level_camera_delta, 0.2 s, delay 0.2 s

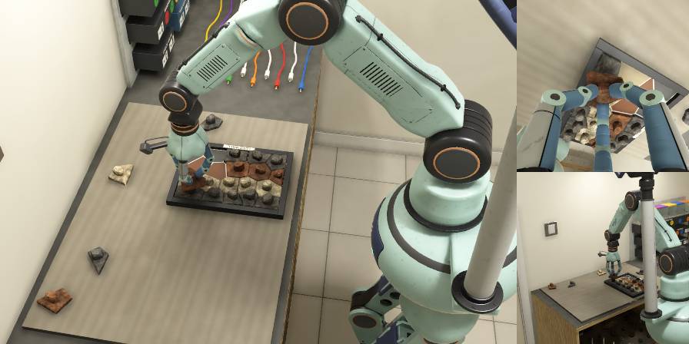R -146 1054 968, 0 100 0, 18 0 98, 17, tips 0 -15 146, 15 9 146, -15 9 146. Base. Camera 1145, 1 73 68, 100 -1 0

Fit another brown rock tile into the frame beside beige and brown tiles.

R545501569501573501485t500510494i486491491m514492492 B500500500
